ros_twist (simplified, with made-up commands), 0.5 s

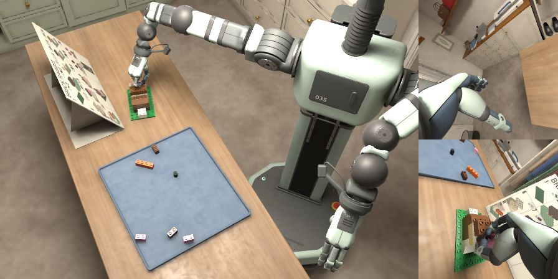R 93 -694 91, -6 4 -100, 99 -15 -7, 5, tips 15 26 91, 16 49 91, 6 38 53, -8 37 47. L 571 92 390, 0 0 -100, -100 0 0, 81, tips 13 10 103, 18 -89 104, 3 -89 105, -11 -90 102. Base. Camera 996 -12 1280, -53 -23 -82, -41 91 0

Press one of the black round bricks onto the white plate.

right_twist: {linear: {x: -0.001, y: 0.000, z: -0.001}, angular: {x: 0.00, y: 0.00, z: 0.00}}
right_gripper: {position: 0.000}
right_thumb: {thumb_x: 0.000, thumb_y: -0.008, thumb_z: 0.005}
right_index: {index_x: -0.001, index_y: 0.007, index_z: 0.004}
right_middle: {middle_x: 0.000, middle_y: 0.000, middle_z: 0.000}
right_ring: {ring_x: 0.000, ring_y: 0.000, ring_z: 0.000}
left_twist: {linear: {x: 0.000, y: 0.000, z: 0.000}, angular: {x: 0.00, y: 0.00, z: 0.00}}
left_gripper: {position: 0.081}
left_thumb: {thumb_x: 0.000, thumb_y: 0.000, thumb_z: 0.000}
left_index: {index_x: 0.000, index_y: 0.000, index_z: 0.000}
left_middle: {middle_x: 0.000, middle_y: 0.000, middle_z: 0.000}
left_ring: {ring_x: 0.000, ring_y: 0.000, ring_z: 0.000}
cmd_vel: {linear: {x: 0.000, y: 0.000}, angular: {z: 0.000}}
